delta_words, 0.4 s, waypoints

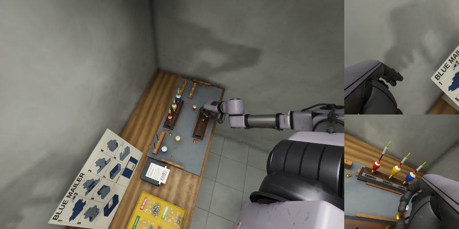R 202 801 451, 0 100 1, -72 0 70, 4, tips 16 31 109, 22 57 109, 5 44 69, -11 41 62, -27 38 56. L -434 592 -173, 0 100 0, 81 0 -58, 96, tips 15 12 123, 26 -105 124, 5 -106 125, -16 -106 122, -40 -102 103. Base. Head -54 60. Camera 987, 0 87 50, 100 0 0

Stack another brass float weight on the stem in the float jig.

R right 10 up 2 away 47 tipaway 1 cw 4 close 3t500502499i500498499m500500500r500500500l500500500 L right 0t500500500i500500500m500500500 B500500500
